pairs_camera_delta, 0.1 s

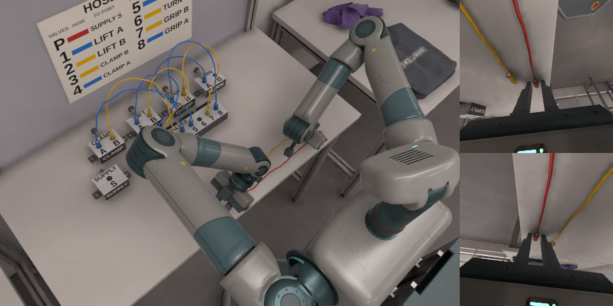R 314 -69 1444, 43 1 90, -67 -67 32, 24. L -71 218 1237, -56 74 37, 67 67 -32, 24. Base. Camera 2038, 9 -50 -86

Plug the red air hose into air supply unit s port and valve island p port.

R: position x=+0 y=+0 z=+0 rotation rx=-0.1 ry=+0.0 rz=+0.0 grip=-24 | L: position x=+0 y=+0 z=+1 rotation rx=-0.1 ry=+0.0 rz=+0.0 grip=-24 | base forward=+0 left=+0 turn_left=+0.0
